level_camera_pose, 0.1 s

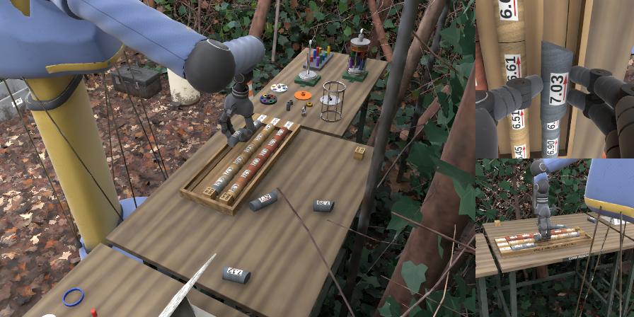R -36 869 1284, -11 99 6, -86 -12 50, 28, tips 0 -25 176, 15 26 178, -15 26 178. Base. Camera 953, -2 61 79, 100 4 0
R491717571489599506414488550028t500500500i500500500m500500500 B500500500

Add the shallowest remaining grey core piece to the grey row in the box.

R490721572490599506413488549013t500526489i500478492m500479493
